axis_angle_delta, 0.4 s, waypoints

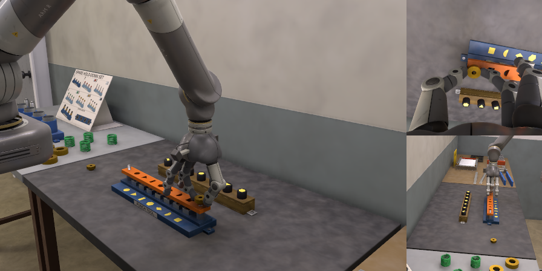R 456 -251 944, 0 1 -100, -9 100 1, 24, tips 0 -26 175, 30 94 176, 0 22 177, -30 98 176. Camera -182 -915 1382, 67 69 -29, 71 -70 0

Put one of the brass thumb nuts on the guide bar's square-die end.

position: 0.0 0.0 -0.2; rotation: 0.00 0.01 -1.00 46.1; gripper: 1.0; thumb: 0.0 0.7 -0.2; index: 0.0 0.0 0.0; middle: 0.0 -1.1 -0.3; ring: 0.0 0.0 0.0
